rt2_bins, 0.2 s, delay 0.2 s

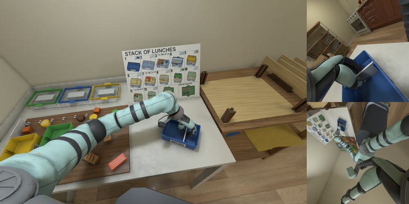R 139 -453 630, 38 83 41, -28 53 -80, 81, tips 13 -10 103, 18 89 104, 3 90 105. L 439 -29 35, -3 -5 -100, 1 100 -5, 14, tips 14 -26 104, 22 -52 105, 6 -51 105. Base. Head 16 42. Camera 135 21 570, 63 21 -75, 28 -96 -4

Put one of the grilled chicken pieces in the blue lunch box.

0 128 128 128 128 128 128 0 128 128 128 128 128 128 128 128 128 127 131 144 128 127 125 211 128 128 128 128 128 128 127 127 128 128 128 128 128 128
